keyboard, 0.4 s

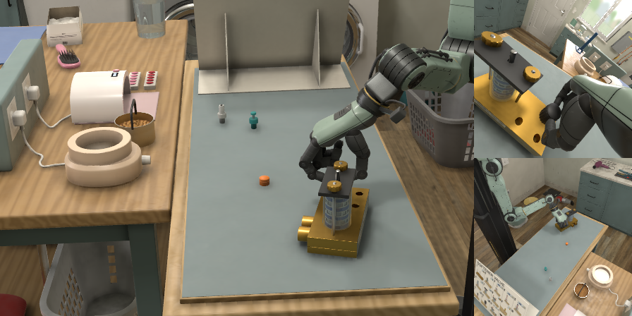R 169 737 1387, 1 100 -2, -99 1 12, 19, tips 22 29 130, 23 82 131, 8 53 84, -14 50 75. Base. Camera 808, -1 44 90, 100 3 0

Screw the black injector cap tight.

> z3
